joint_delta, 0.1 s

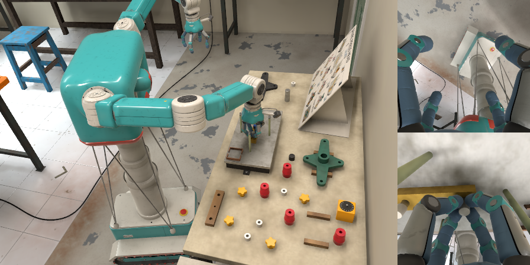R joints 92 43 -90 76 -79 76 25, 546 -178 80, -1 1 -100, -91 -42 1, 8, tips 0 -10 123, 11 0 123, 0 11 123, -9 0 123. L joints 99 91 -81 129 -69 86 39, 340 318 213, -1 0 -100, 95 -33 -1, 95, tips 0 54 123, 54 0 123, 0 -54 123, -54 0 123. Torso joints 395. Base. Camera 458 -1177 983, -9 75 -66, 99 1 -13

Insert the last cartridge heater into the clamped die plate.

R500501500500500500499492t500505498i491500495m500492496r509500495 L500500500500500500500501t500500500i500500500m500500500r500500500 B500500500
